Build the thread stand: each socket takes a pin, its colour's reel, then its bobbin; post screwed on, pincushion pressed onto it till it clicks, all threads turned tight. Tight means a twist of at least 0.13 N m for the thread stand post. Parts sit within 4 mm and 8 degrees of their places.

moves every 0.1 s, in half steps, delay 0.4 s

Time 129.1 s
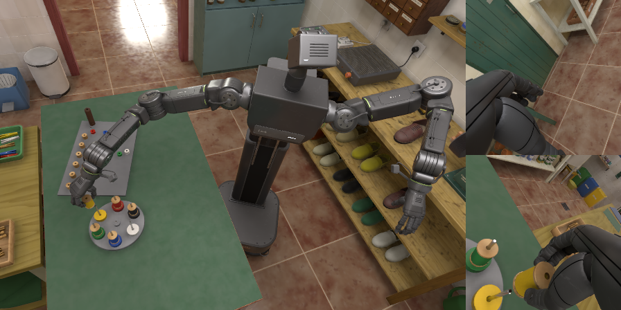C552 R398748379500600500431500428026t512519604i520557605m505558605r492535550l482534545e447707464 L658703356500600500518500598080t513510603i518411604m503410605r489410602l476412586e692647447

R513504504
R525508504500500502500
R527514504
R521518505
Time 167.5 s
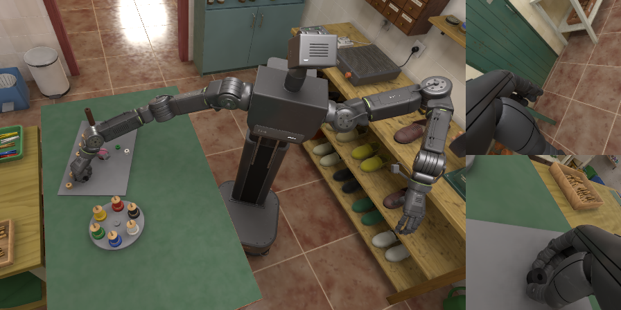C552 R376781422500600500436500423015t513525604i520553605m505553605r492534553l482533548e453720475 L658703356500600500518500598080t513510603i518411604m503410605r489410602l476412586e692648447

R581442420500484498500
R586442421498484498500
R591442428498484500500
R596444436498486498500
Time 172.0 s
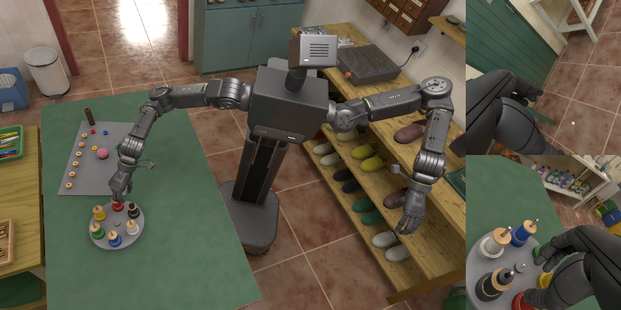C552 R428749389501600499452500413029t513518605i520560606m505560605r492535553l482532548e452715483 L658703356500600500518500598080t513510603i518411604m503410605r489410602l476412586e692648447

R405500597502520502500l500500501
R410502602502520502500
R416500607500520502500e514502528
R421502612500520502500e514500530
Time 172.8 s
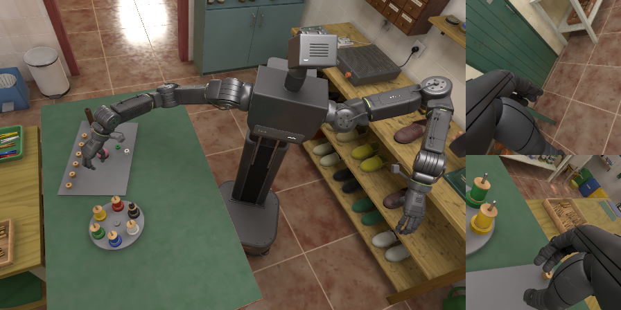C552 R396747421501600499432500426029t513518605i520560606m505560605r492534555l482532550e458719493 L658703356500600500518500598080t513510603i518411604m503410605r489410602l476412586e692648447

R446520619502520500500
R451542610502522500500
R463574590500524502500
R473600567500524502500
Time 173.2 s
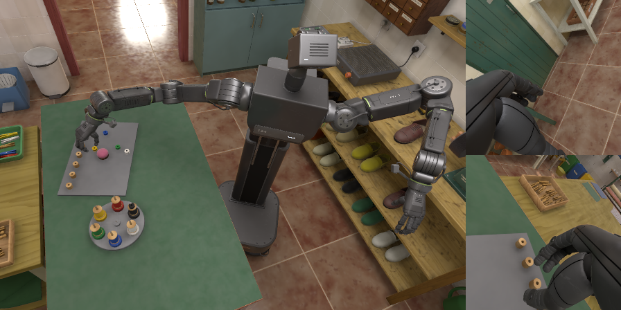C552 R384746441500600499424500435029t513518605i520560606m505560605r492534555l482532550e460719497 L658703356500600500518500598080t513510603i518411604m503410605r489410602l476412586e692648447

R484614541502524502500
R491614523502520502500
R497594510502516502500
R501570506500510502500
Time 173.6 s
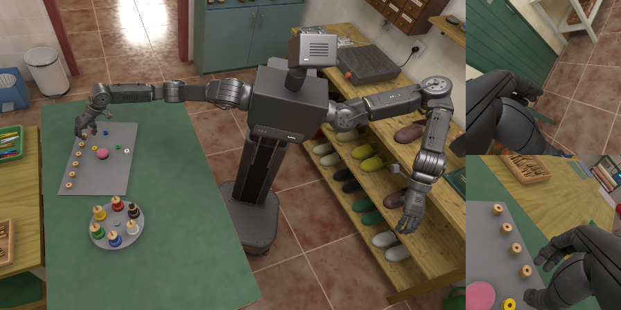C552 R377754459501600499417500445029t513518605i520560606m505560605r492534555l482532550e463720500 L658703356500600500518500598080t513510603i518411604m503410605r489410602l476412586e692648447

R502538502
R502518502500502500500
hold
hold
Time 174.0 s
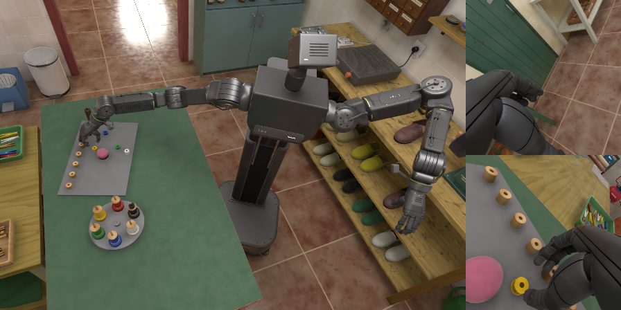C552 R375772463500600500411500455029t513518605i520560606m505560605r492534555l482532550e465726497 L658703356500600500518500598080t513510603i518411604m503410605r489410602l476412586e692648447

hold
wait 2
R500510500
R500520500
R500528500
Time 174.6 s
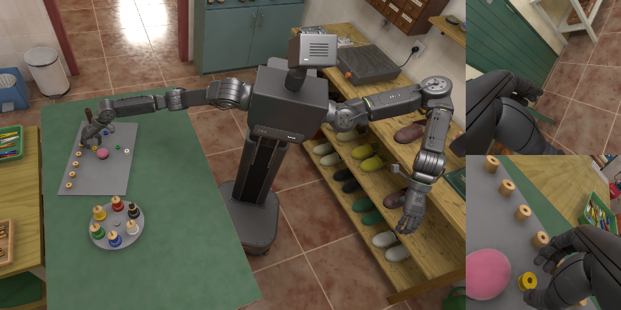C552 R375776463500600500410500456029t513518605i520560606m505560605r492534555l482532550e466727496 L658703356500600500518500598080t513510603i518411604m503410605r489410602l476412586e692648447

R500526500
R500518500
hold
hold
hold
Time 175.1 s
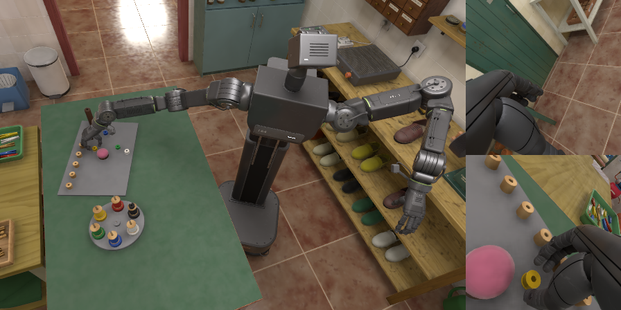C552 R375778463500600500410500456029t513518605i520560606m505560605r492534555l482532550e466728495 L658703356500600500518500598080t513510603i518411604m503410605r489410602l476412586e692648447

hold
hold
hold
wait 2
Rt500506500i499493500m500495500
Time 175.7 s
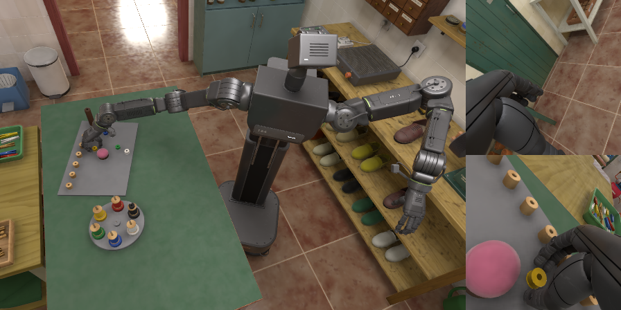C552 R375781463500600500410500456029t513518605i520560606m505560605r492534555l482532550e466729494 L658703356500600500518500598080t513510603i518411604m503410605r489410602l476412586e692648447

hold
Rt500505500i500493500m500495500
Rt500505500i500493500m500495500
Rt500500499i500493500m500495500
Rt500499500i500498499m500495500
R502500500t500506498i499496498m500499499
Rt501511498i499496498m500500499r500500498l500501498
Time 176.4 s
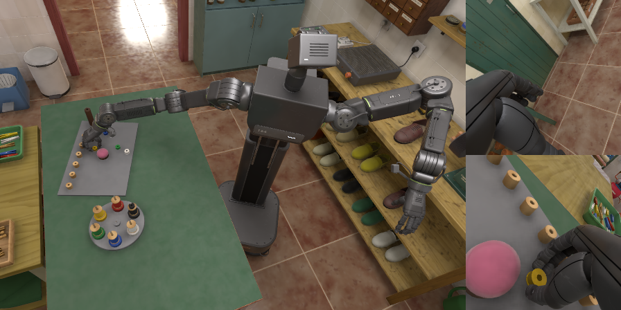C552 R375781463500600500410500456019t513523605i520554606m505556605r492534555l482532550e466729494 L658703356500600500518500598080t513510603i518411604m503410605r489410602l476412586e692648447

R502488500t501509498
R502466498500496500500i500497499r500500497
R503436492500492500500t501506499i499496499m500498499l500500498e493476521
R507408479500484500500r500500498
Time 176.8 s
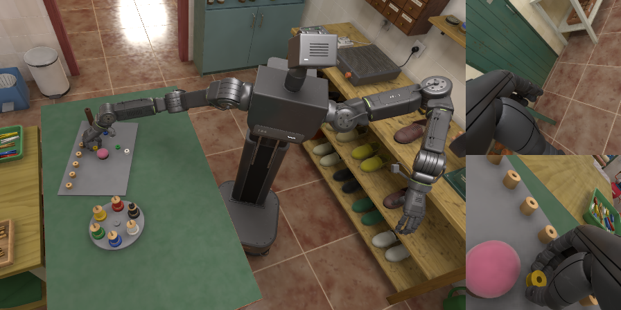C552 R375781463500600500410500456016t512522605i520550606m505552606r492534555l482532550e466729494 L658703356500600500518500598080t513510603i518411604m503410605r489410602l476412586e692648447

R514394458500478500500
R523394432500472500500t501507498r500501498l500501499
R531408409500470500500
R535426390500470500500
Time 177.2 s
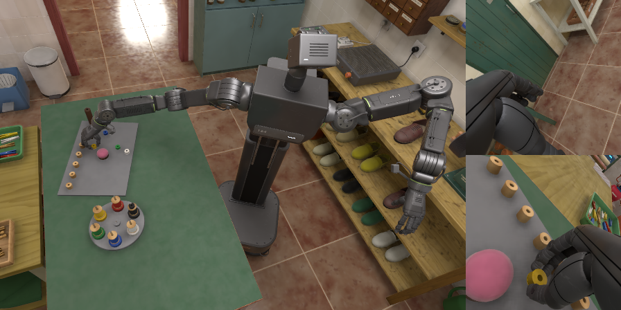C552 R375775462500600500411500454015t512524604i520551606m505553605r492534552l482533547e466727496 L658703356500600500518500598080t513510603i518411604m503410605r489410602l476412586e692647447

R539448379500472500500i499495499m500497499
R542464371500474500500
R543476366500476498500
R543486366498478498500e467478454
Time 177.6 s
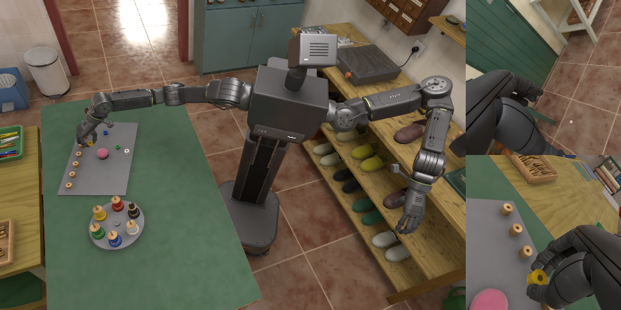C552 R379758450500600500420500440015t512525604i520551606m505553605r492535550l482534546e463722498 L658703356500600500518500598080t513510603i518411604m503410605r489410602l476412586e692647447

R543494366498478498500
R543498366498478500500
R545500364498478500500
R543500364498478500500
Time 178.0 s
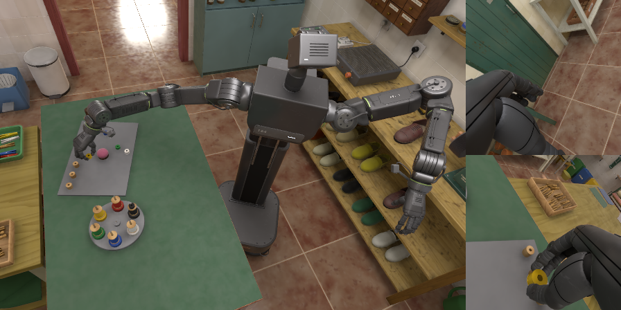C552 R384752431499600501429500430015t512524604i520550606m505553605r492535550l482534546e458719492 L658703356500600500518500598080t513510603i518411604m503410605r489410602l476412586e692647447

R542504369498478500500
R539504377498478500500
R534508396498482500500
R525510422496486501500
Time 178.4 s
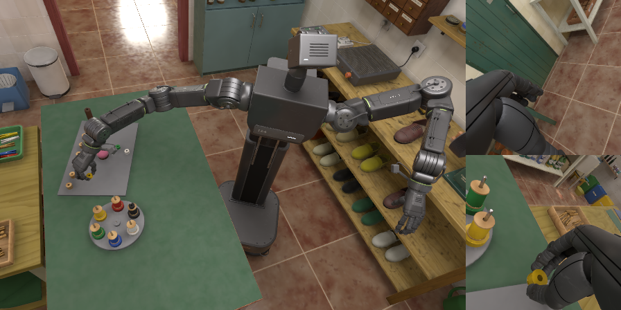C552 R393751404500600501440501420015t512524604i520550606m505553605r492535550l482534546e452715483 L658703356500600500518500598080t513510603i518411604m503410605r489410602l476412586e692648447

R517510449496490499500
R508506475498494500500
hold
hold
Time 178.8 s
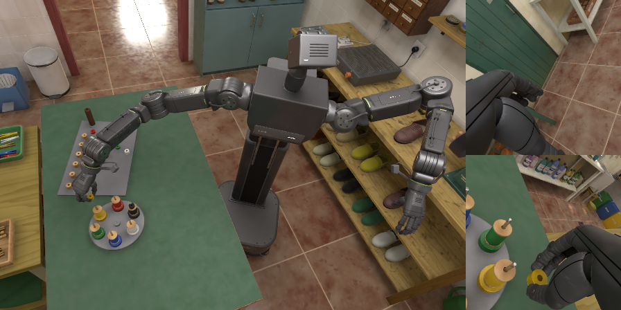C552 R399753384500600501450501413015t512524604i520550606m505553605r492535550l482534546e448711469 L658703356500600500518500598080t513510603i518411604m503410605r489410602l476412586e692647447

hold
R509504507491500495500
R516512510486500490500
R516518510486500490500
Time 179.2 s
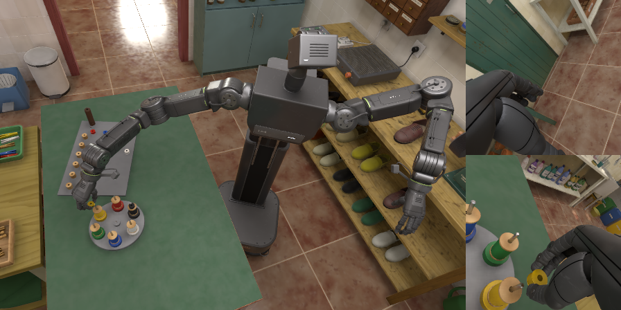C552 R400754379500600500453500412015t512524604i520550606m505553605r492535550l482534546e449712463 L658703356500600500518500598080t513510603i518411604m503410605r489410602l476412586e692647447

R509520507
R505528503496500499500
R502534502
R502534502
R502528502
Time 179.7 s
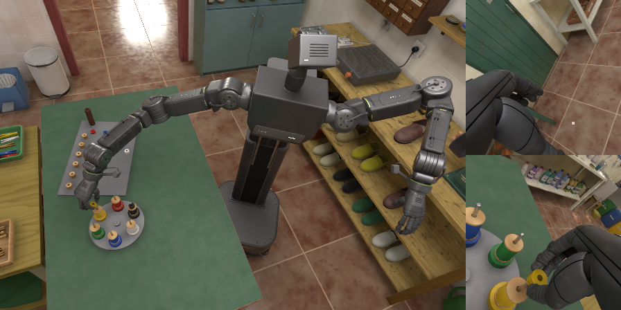C552 R402756379504600495453497412015t512524604i520550606m505553605r492535550l482534546e449714466 L658703356500600500518500598080t513510603i518411604m503410605r489410602l476412586e692648447

hold
R500508502
hold
hold
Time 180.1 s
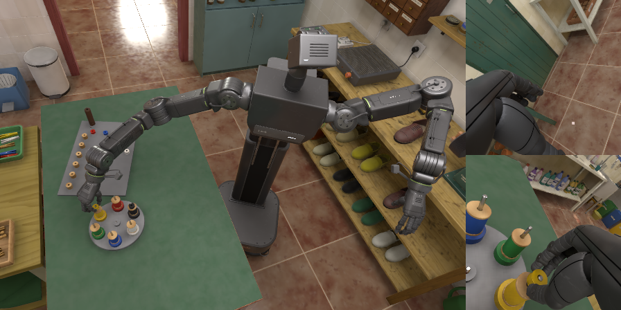C552 R402761380504600493453496412015t512524604i520550606m505553605r492535550l482534546e451717466 L658703356500600500518500598080t513510603i518411604m503410605r489410602l476412586e692648447

hold
R502498502500502500500t501503499i500497499m500499499
R502498502500506500500t501500500i500500501m500499500
R500498502500508500500t500499500i500501500m500501500
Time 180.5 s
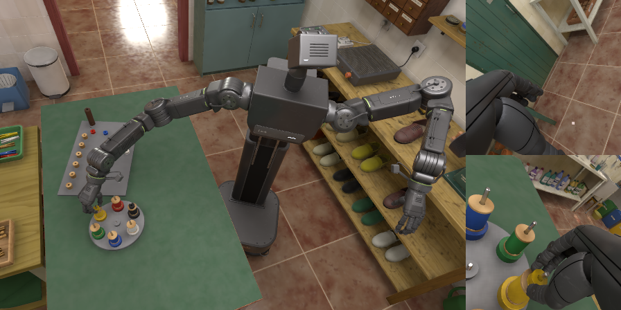C552 R403764380504600493453496412015t512524604i520550606m505553605r492535550l482534546e451718466 L658703356500600500518500598080t513510603i518411604m503410605r489410602l476412586e692647447

R500496502500510500500t500499500i499502500m500502500
R500478502500508500500t500498500i499503499m500503500
R499454506500508500500t500497500i500503500m500503500
R493426519502514500500t500495500i500509499m500505500r500500502l500500501
R484414541502520500500t500497500r500499504
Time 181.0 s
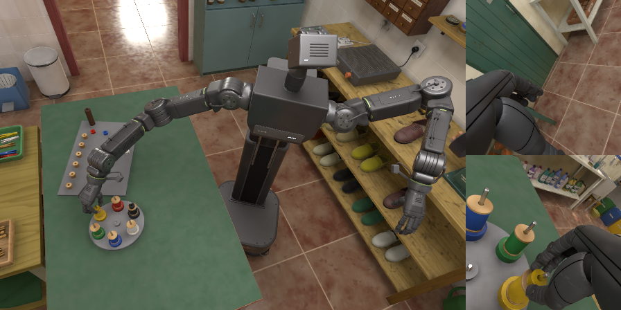C552 R403764380504600493451496413017t513523604i520551607m505553605r492535550l482534546e451718466 L658703356500600500518500598080t513510603i518411604m503410605r489410602l476412586e692648447

R468434571502526500500i500505499l500500501
R456468599502526500500l500500501
R448504617504524499500r500500502l501499503
R443524623504522501500
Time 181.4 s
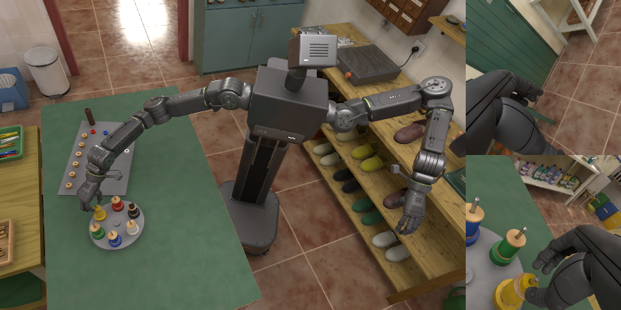C552 R402758380504600493446496416024t512520604i520556606m505558605r492535550l482534546e450715468 L658703356500600500518500598080t513510603i518411604m503410605r489410602l476412586e692648447

R445536625504522501500
R450538627504522501500
R456540630504522501500
R465540632504522501500l500500501
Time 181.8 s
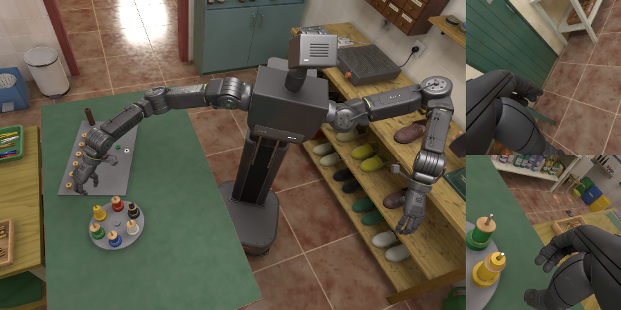C552 R396750395503600493434497425030t512518604i520561605m505560605r492534554l482534548e450712478 L658703356500600500518500598080t513510603i518411604m503410605r489410602l476412586e692648447

R471540636504522501500
R475540637504522501500
R481540636504522499500
R485540636504522499500
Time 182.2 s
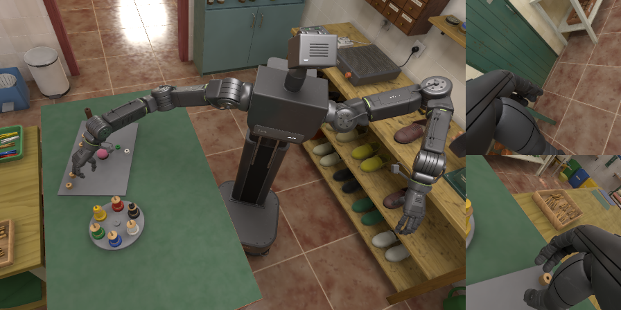C552 R387756416502600495425498434030t512518604i520561605m505560605r492534555l482533549e455717487 L658703356500600500518500598080t513510603i518411604m503410605r489410602l476412586e692648447

R489538635504522501500e539512549
R491538635502522502500e539508547
R495538636502522502500
R497538634502522500500
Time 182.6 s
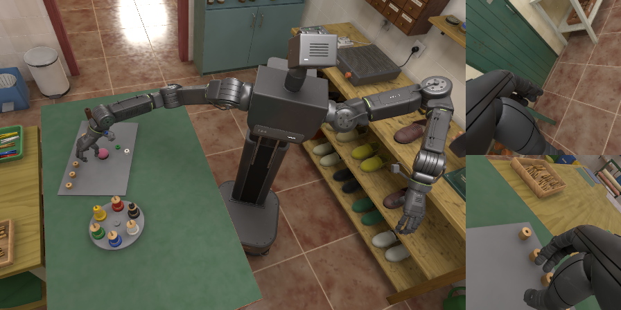C552 R382762439501600496417499444030t512518604i520561605m505560605r492534555l482533550e462722496 L658703356500600500518500598080t513510603i518411604m503410605r489410602l476412586e692648447

R498536628504522499500
R499532617504520501500
R502526595504516501500
R502518570502510502500
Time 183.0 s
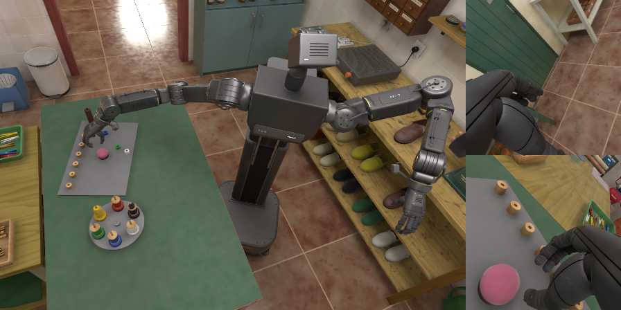C552 R381769462500600497410499456030t512518604i520561605m505560605r492534555l482533550e469724504 L658703356500600500518500598080t513510603i518411604m503410605r489410602l476412586e692647447

R502512540502506500500
hold
hold
hold
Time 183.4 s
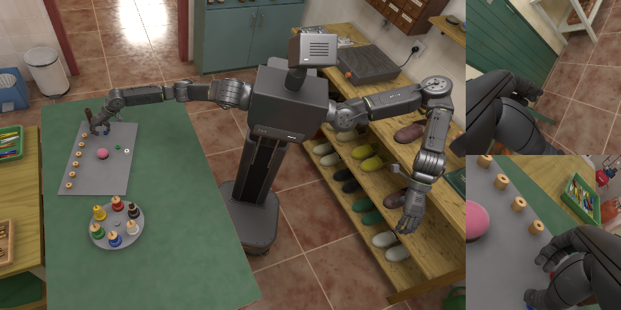C552 R380775483500600499406499466030t512518604i520561605m505560605r492534555l482533550e474725509 L658703356500600500518500598080t513510603i518411604m503410605r489410602l476412586e692647447

hold
R502498500
R502504500
R502514498
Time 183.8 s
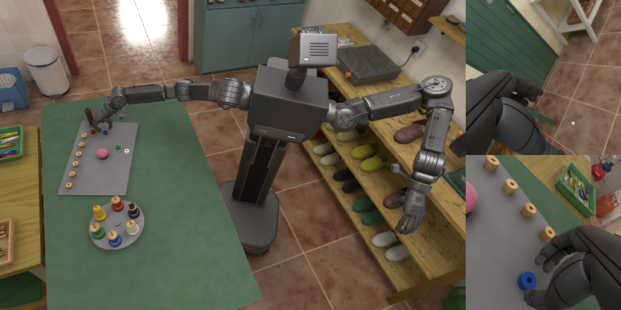C552 R381776488500600500405500469030t512518604i520561605m505560605r492534555l482533550e475725510 L658703356500600500518500598080t513510603i518411604m503410605r489410602l476412586e692647447

R501524496
R500528498
R500522500
R500512500
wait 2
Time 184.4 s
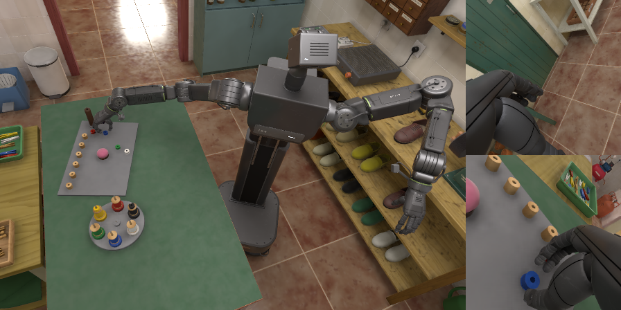C552 R381778487500600499405500469030t512518604i520561605m505560605r492534555l482533550e475726509 L658703356500600500518500598080t513510603i518411604m503410605r489410602l476412586e692647447

hold
Rt500505500i500496500m500496500
hold
Ri500495500m500496500
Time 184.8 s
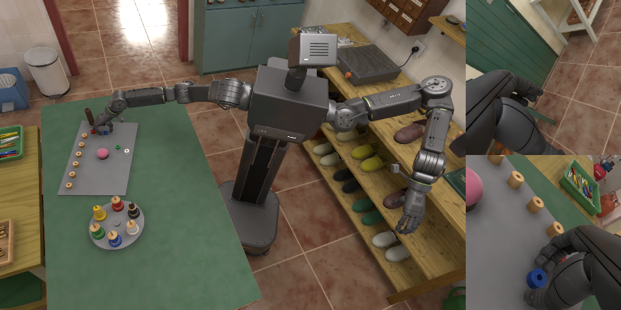C552 R381781487500600500405500469030t512518604i520561605m505560605r492534555l482533550e475727508 L658703356500600500518500598080t513510603i518411604m503410605r489410602l476412586e692647447

Rt500504500i500495500m500496500
Ri500495500m500496500
Rt500504500i500495500m500495500
Rt500501500i500499500m500499500
Rt501506498i500498499m500499499r500500499l500500499
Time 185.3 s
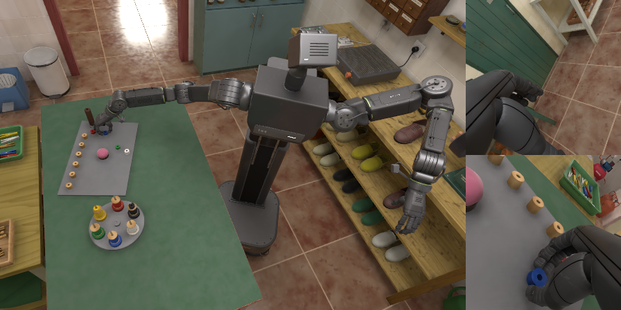C552 R381781487500600500405500469021t512523604i520557605m505556605r492534555l482533550e475727508 L658703356500600500518500598080t513510603i518411604m503410605r489410602l476412586e692647447

R502488500t501507498r500500497l500500498
R502468498502496500500t501508498i499496499m500496499
R504440487502490500500t500506499l500500498
R510416468500482500500t500504499i499497499m500496499r500500498l500500498
R518406443500476500500m500497499
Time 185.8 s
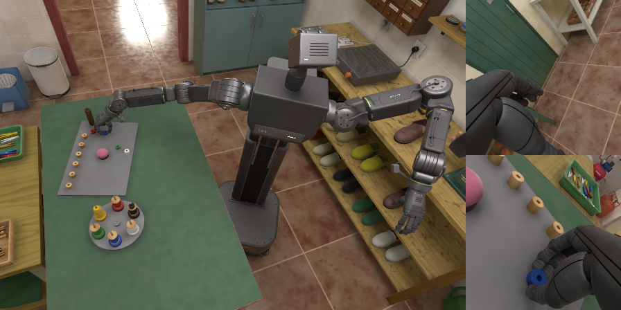C552 R381781487500600500405500469017t513524605i520553605m505554605r492534555l482533550e475727508 L658703356500600500518500598080t513510603i518411604m503410605r489410602l476412586e692647447

R526408415500472500500t500506499r499501499l500501498
R533422394500472500500r499501499
R537438381498472500500t501507499
R540454373498472500500i500497500e478488489
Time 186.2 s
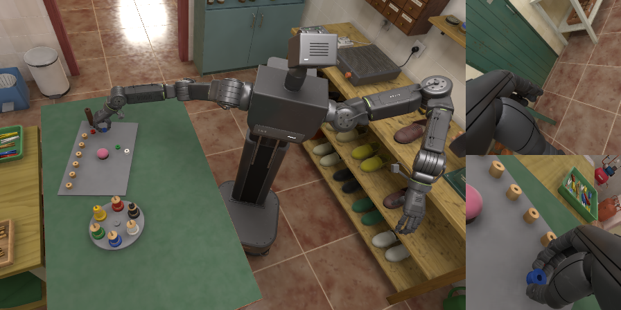C552 R381775486500600500406500466016t513524604i520553605m505553605r492534552l482533548e475724510 L658703356500600500518500598080t513510603i518411604m503410605r489410602l476412586e692647447

R542466369498472498500r500500499
R541474367500474498500t500507498
R543480366500474498500
R543486366500476500500
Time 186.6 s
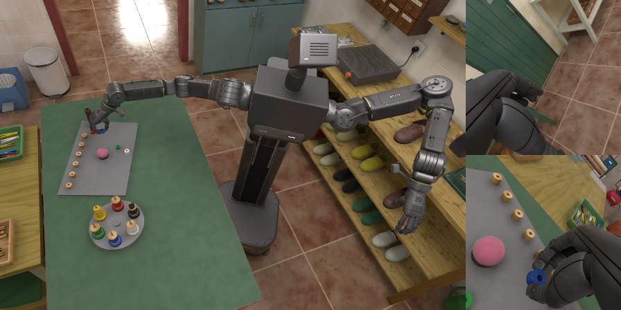C552 R385760472500600501413500452016t513524605i520553605m505553605r491535551l482534546e473721512 L658703356500600500518500598080t513510603i518411604m503410605r489410602l476412586e692647447

R543490366498476500500
R541492365498476500500
R541496365498476498500e453478442
R541498367498478498500e451472438
